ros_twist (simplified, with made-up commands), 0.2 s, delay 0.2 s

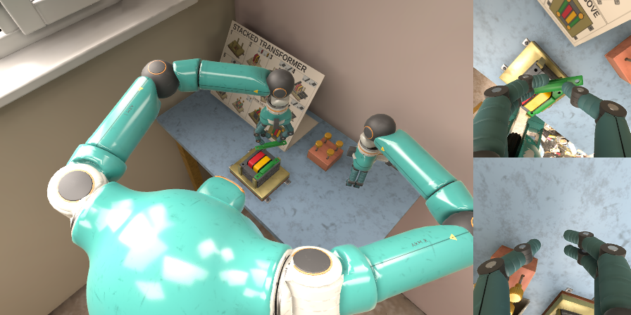R 449 -311 76, -1 0 -100, -100 -8 1, 31, tips 0 -24 145, 12 23 147, -12 24 146. L 453 -42 144, -1 4 -100, 31 -95 -4, 27, tips 0 22 144, 12 -12 142, -12 -32 148. Base. Camera -96 -183 916, 48 24 -84, 37 -93 -6

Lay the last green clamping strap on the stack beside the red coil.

right_twist: {linear: {x: 0.000, y: 0.000, z: 0.000}, angular: {x: 0.00, y: 0.00, z: 0.00}}
right_gripper: {position: 0.031}
right_thumb: {thumb_x: 0.000, thumb_y: 0.000, thumb_z: 0.000}
right_index: {index_x: 0.000, index_y: 0.000, index_z: 0.000}
right_middle: {middle_x: 0.000, middle_y: 0.000, middle_z: 0.000}
left_twist: {linear: {x: -0.045, y: 0.076, z: -0.005}, angular: {x: 0.01, y: 0.00, z: 0.75}}
left_gripper: {position: 0.011}
left_thumb: {thumb_x: 0.000, thumb_y: 0.000, thumb_z: 0.000}
left_index: {index_x: 0.000, index_y: 0.000, index_z: 0.000}
left_middle: {middle_x: 0.000, middle_y: 0.000, middle_z: 0.000}
cmd_vel: {linear: {x: 0.000, y: 0.000}, angular: {z: 0.00}}
